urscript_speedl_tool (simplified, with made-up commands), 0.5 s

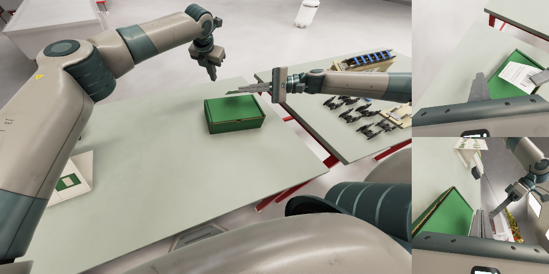R 147 369 535, -95 25 18, -11 -82 56, 0. L 35 372 634, 22 90 38, 86 0 -52, 0. Base. Camera 553, 0 79 61, 100 0 0

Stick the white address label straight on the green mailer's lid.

right: speedl(in_tool([-0.021, -0.043, 0.008, -0.01, -0.01, 0.01]), a=5)
right: rq_move(255)
left: speedl(in_tool([0.031, 0.081, 0.054, -0.01, 0.00, 0.02]), a=5)
left: rq_move(254)
set_base([0.000, 0.000, 0.000])
